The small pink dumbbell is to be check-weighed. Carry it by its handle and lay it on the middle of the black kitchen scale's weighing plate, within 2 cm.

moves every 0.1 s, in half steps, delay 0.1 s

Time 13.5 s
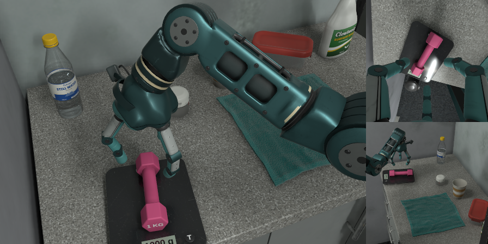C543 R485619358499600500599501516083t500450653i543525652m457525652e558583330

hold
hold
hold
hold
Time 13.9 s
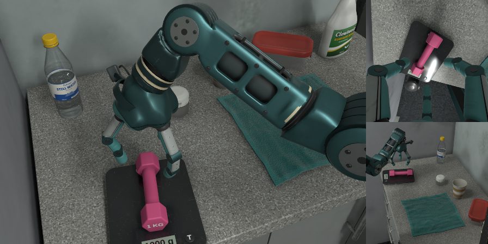C543 R485619358499600500599501516083t500450653i543525652m457525652e558583330

hold
hold
hold
hold
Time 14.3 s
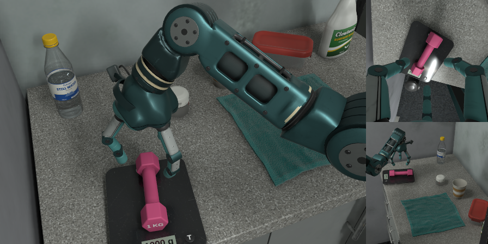C543 R485619358499600500599501516083t500450653i543525652m457525652e558583330

done
